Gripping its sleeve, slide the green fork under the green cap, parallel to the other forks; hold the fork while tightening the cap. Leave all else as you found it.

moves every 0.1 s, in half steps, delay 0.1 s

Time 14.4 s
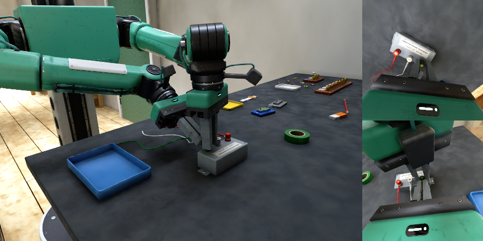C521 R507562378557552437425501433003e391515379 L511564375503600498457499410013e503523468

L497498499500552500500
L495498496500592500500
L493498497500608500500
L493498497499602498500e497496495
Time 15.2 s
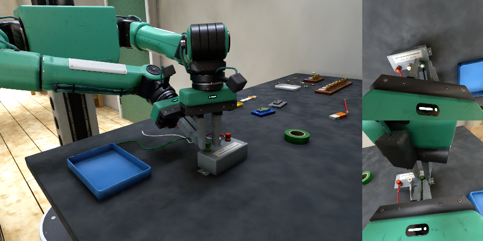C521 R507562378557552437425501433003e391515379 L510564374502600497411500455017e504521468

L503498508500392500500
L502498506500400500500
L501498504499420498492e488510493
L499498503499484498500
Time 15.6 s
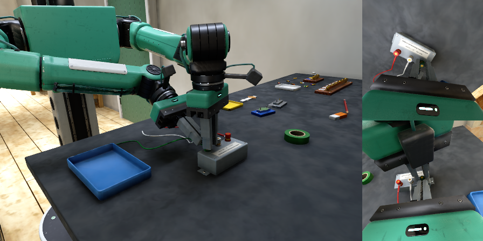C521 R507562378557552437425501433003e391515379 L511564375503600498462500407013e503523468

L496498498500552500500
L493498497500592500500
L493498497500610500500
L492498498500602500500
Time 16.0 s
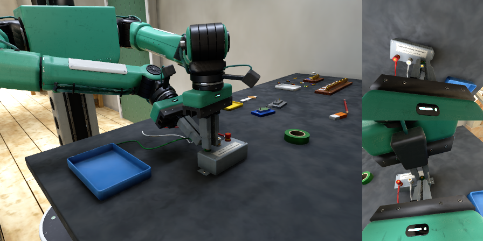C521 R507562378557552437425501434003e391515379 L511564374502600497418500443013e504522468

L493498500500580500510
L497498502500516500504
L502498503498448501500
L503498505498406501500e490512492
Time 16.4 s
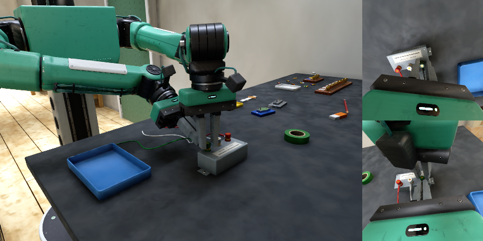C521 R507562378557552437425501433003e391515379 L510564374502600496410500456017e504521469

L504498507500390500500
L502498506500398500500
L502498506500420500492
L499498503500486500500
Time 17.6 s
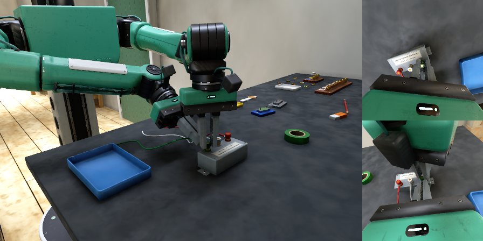C521 R507562378557552437425501433003e391515379 L510563374501600496402500480013e504520469

hold
L498498501500494500510
L499498503500464500504e490508492
L502498503500430500500
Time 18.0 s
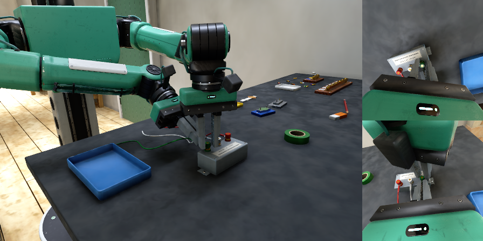C521 R507562378557552437425501433003e391515379 L510563374501600496405500469018e504521468

L503500505500406500500
L504498507499392498500
L503498508499398498500
L502498506500422500492
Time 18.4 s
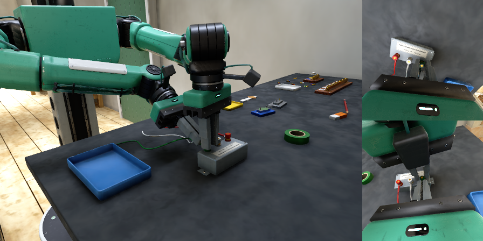C521 R507562378557552437425501433003e391515379 L511564375503600497443500418017e503522468

L499498503500486500500
L497498499500550500500
L495498496500592500500
L493498497500608500500e495498496
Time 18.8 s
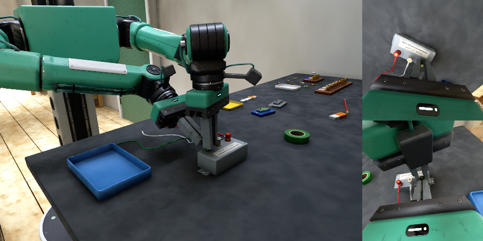C521 R507562378557552437425501433003e391515379 L511564375503600497439500421013e504522468

L493498497500602500500
L494498499500578500510
L498498501500514500504
L502498503500448500500
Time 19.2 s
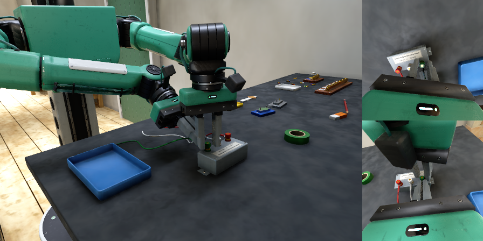C521 R507562378557552437425501433003e391515379 L510564374501600496404500473023e504521468

L502498506500406500500
L502498506500390500500
L502498506499400498500
L502498506499422498492
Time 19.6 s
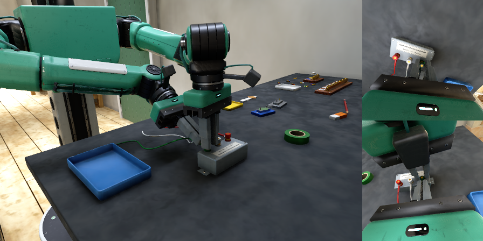C521 R507562378557552437425501433003e391515379 L511564375503600498450500413017e503522468

L499498503500484500500
L497498499500550500500
L495498496500594500500
L495498496500608500500
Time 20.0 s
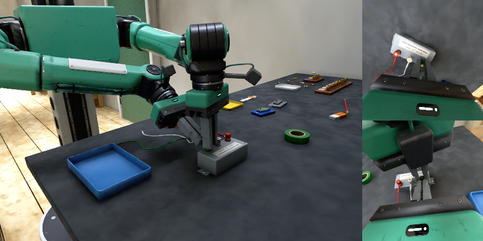C521 R507562378557552437425501433003e391515379 L511564375502600497432500427013e504522468

L493498497500604500500e495496496
L494498499500580500510
L498498501500514500504
L501498502500448500500
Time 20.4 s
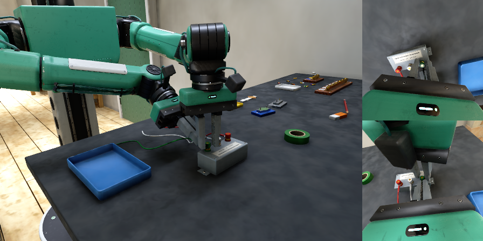C521 R507562378557552437425501433003e391515379 L510563374501600497405500468022e504521468

L503500505498408501500
L502498506499394498500
L503498508500398500500
L501498504500422500492
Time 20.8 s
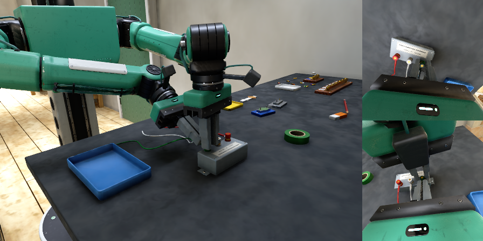C521 R507562378557552437425501433003e391515379 L511563375503600498451499413017e503522468

L499498503500486500500
L497498499500550500500e494500494
L495498496500592500500
L493498497500608500500
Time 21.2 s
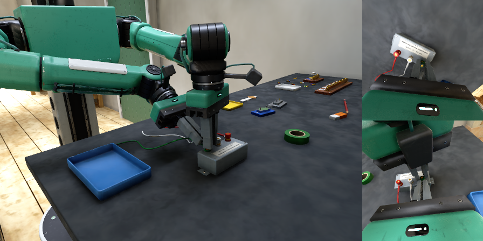C521 R507562378557552437425501433003e391515379 L511564375502600498440500420013e503522468

L493498497499604498500
L494498499499578498510
L498498501500514500504
L501498502500448500500
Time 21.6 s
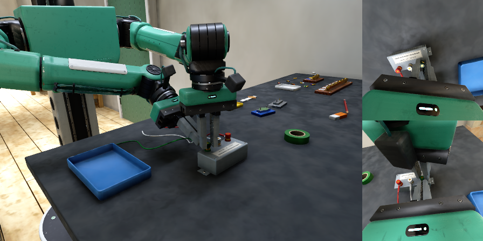C521 R507562378557552437425501433003e391515379 L510563374501600496404500473023e504521469

L502498506500406500500
L503498508500392500500e488512493
L503500508500398500500
L501500504500422500500
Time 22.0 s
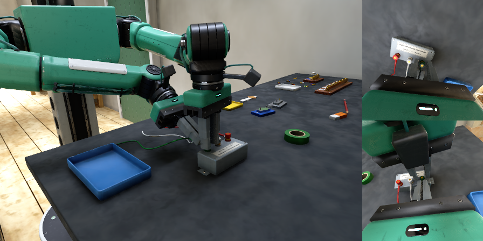C521 R507562378557552437425501433003e391515379 L511564375502600498451500413017e503523468

L499498503499486498492
L497498499499552498500
L495498496500594500500
L493498497500608500500
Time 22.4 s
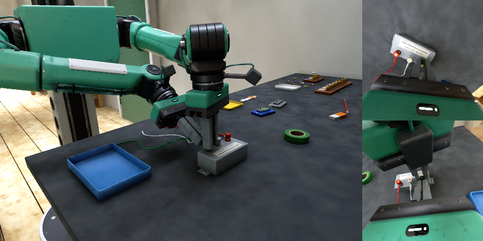C521 R507562378557552437425501434003e391515379 L511564375503600497440500420013e503523468

L493498497500604500500
L493498500500584500500
L496498501500550500500
hold
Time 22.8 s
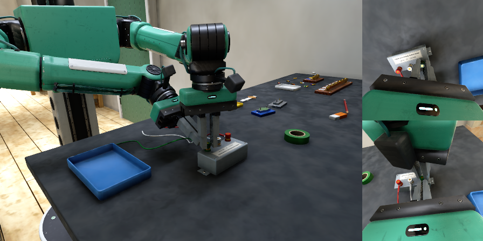C521 R507562378557552437425501433003e391515379 L510564374501600496402500479013e504520469

hold
hold
L499498503500464500510
L502498503500428500504e489510495
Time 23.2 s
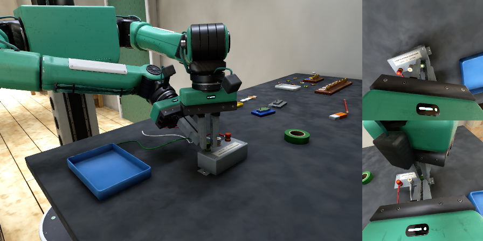C521 R507562378557552437425501433003e391515379 L510564374501600496404500470023e504520469

L503498505500402500500
L504498507500392500500
L502498506499398498500
L500498507500420500492
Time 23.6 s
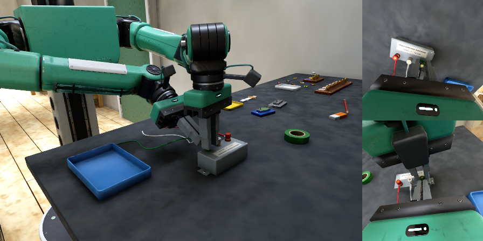C521 R507562378557552437425501433003e391515379 L511564375503600497443499418017e504522468

L499498503500486500500
L497498499500552500500
L495498496500592500500
L493498497500604500500
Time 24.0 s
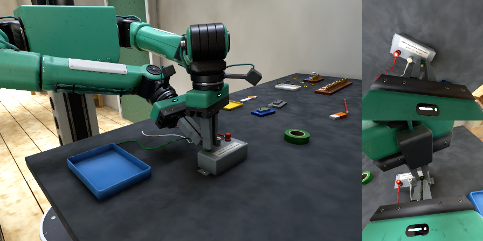C521 R507562378557552437425501433003e391515379 L511564375502600497432499427013e504522468

R498498501 L499498503500496500500
L501498504
hold
hold
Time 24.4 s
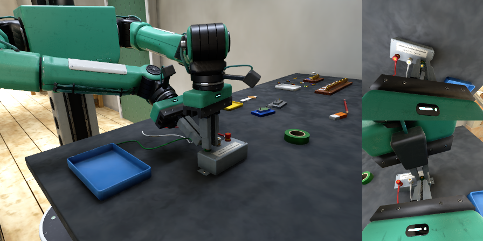C521 R507562378557552437425501433003e391515379 L511564375502600497433499425013e504521469

hold
L498498501500486500510
L499498503499472498504
L499500503499460498500
L501498504500452500500
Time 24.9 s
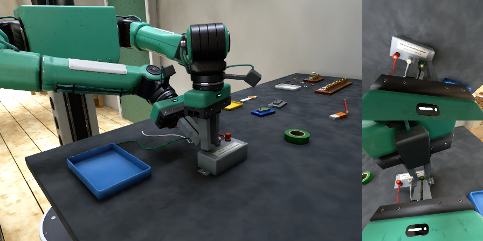C521 R507562378557552437425501433003e391515379 L511564375503600497445499417017e504522469

L499498506500458500500
L498498504500476500492
L498498501502518499500
L496498498500562500500
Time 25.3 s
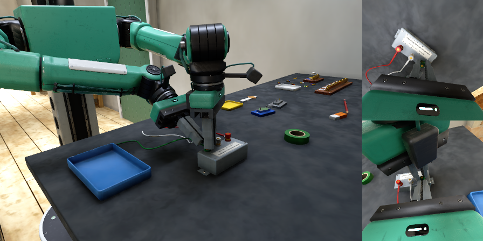C521 R507562378557552436425501433003e391515379 L511564375503600498465500406013e504522468

L495498496500594500500
L493498497500610500500
L493498497500600500500e493500497
L494498499500578500510
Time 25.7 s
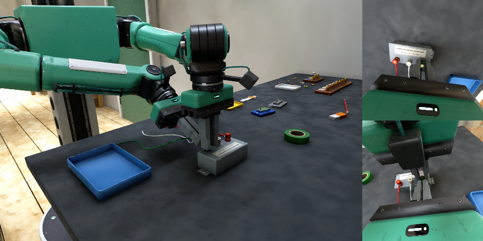C521 R507562378557552436425501433003e391515379 L510564374502600497413500451013e504521469

L498498501500514500504
L501498502500450500500
L502498503500406500500
L503498505499390498500
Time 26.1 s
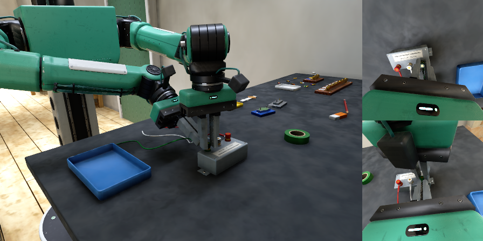C521 R507562378557552437425501433003e391515379 L511564374502600497414500448013e504521468

L502498506499394498500
L499498506500418500492
L499498503500484500500
L497496499500552500500
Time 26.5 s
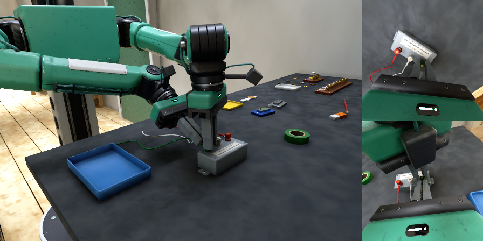C521 R507562378557552436425501433003e391515379 L511564375503600499463500407013e503522468

L495498496500592500500
L493496497498604501500
L494496499498578501500
L496496501500548500500
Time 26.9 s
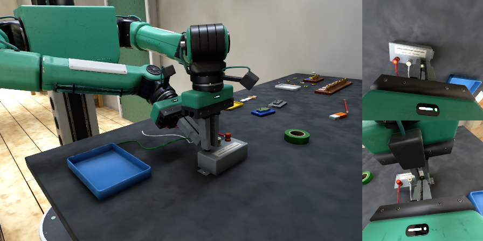C521 R507562378557552437425501433003e391515379 L511564374502600497419500442013e504520468

L496496501500532500500
L496496501500526500500
L496496501499526498500
L496496501499520498510
